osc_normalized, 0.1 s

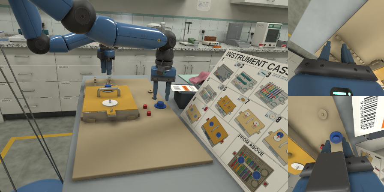R 647 -34 56, 0 0 -100, 96 -26 0, 38. L 446 340 61, 0 0 -100, 58 -82 0, 35. Base. Camera 395 -731 355, 23 90 -38, 97 -23 6

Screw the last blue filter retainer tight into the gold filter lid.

[-0.003, -0.001, -0.004, 0.000, 0.000, 0.000, 0.18, -0.001, 0.000, -0.009, 0.000, 0.000, 0.000, 0.25, 0.000, 0.000, 0.000]
